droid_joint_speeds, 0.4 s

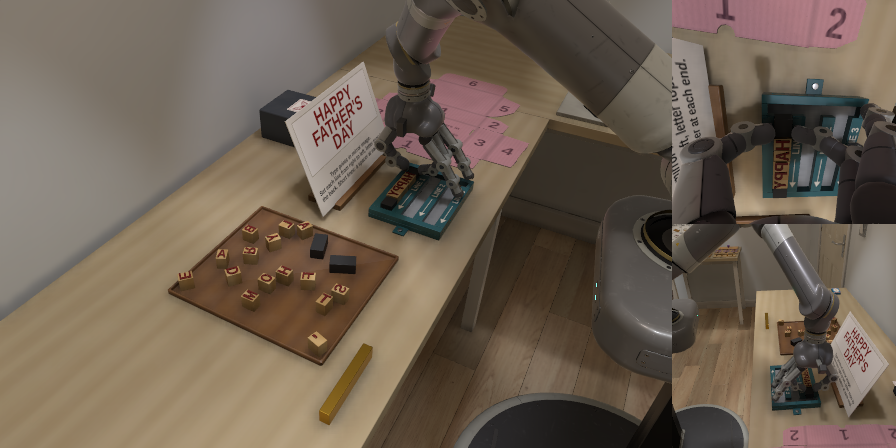R joints -13 51 -56 107 31 59 108, 503 -279 35, -7 -8 -99, -99 14 6, 20, tips 0 -23 158, 30 106 171, 0 20 160, -30 105 171. Torso joints 694. Camera 294 713 697, 28 -73 -63, -93 -36 0

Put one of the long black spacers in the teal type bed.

[-0.19, -0.19, -0.15, 0.06, -0.20, 0.14, 0.04, 0.84, 0.000, 0.000, 0.000, 0.000, 0.042, -0.030, 0.000, 0.000, 0.000, 0.000, 0.041, -0.029, 0.000]
